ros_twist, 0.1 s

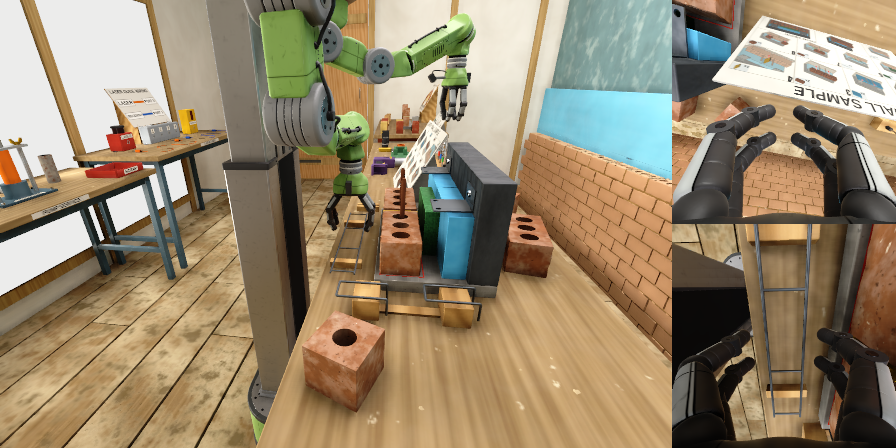R 109 -3 804, -1 0 -100, 100 -1 -1, 74, tips 18 -45 147, 18 45 147, -18 45 147, -18 -45 147. L 414 375 1049, 0 0 -100, -21 98 0, 19, tips 18 17 146, 18 -17 147, -18 -17 147, -18 17 146. Base. Camera 206 -831 1167, -15 90 -40, 99 15 -3

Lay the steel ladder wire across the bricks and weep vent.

right_twist: {linear: {x: 0.003, y: 0.003, z: -0.036}, angular: {x: 0.03, y: -0.02, z: 0.00}}
right_gripper: {position: 0.075}
right_thumb: {thumb_x: 0.000, thumb_y: 0.000, thumb_z: 0.000}
right_index: {index_x: 0.000, index_y: 0.000, index_z: 0.000}
right_middle: {middle_x: 0.000, middle_y: 0.000, middle_z: 0.000}
right_ring: {ring_x: 0.000, ring_y: 0.000, ring_z: 0.000}
left_twist: {linear: {x: 0.000, y: 0.000, z: 0.000}, angular: {x: 0.00, y: 0.00, z: 0.00}}
left_gripper: {position: 0.019}
left_thumb: {thumb_x: 0.000, thumb_y: 0.000, thumb_z: 0.000}
left_index: {index_x: 0.000, index_y: 0.000, index_z: 0.000}
left_middle: {middle_x: 0.000, middle_y: 0.000, middle_z: 0.000}
left_ring: {ring_x: 0.000, ring_y: 0.000, ring_z: 0.000}
cmd_vel: {linear: {x: 0.000, y: 0.000}, angular: {z: 0.00}}
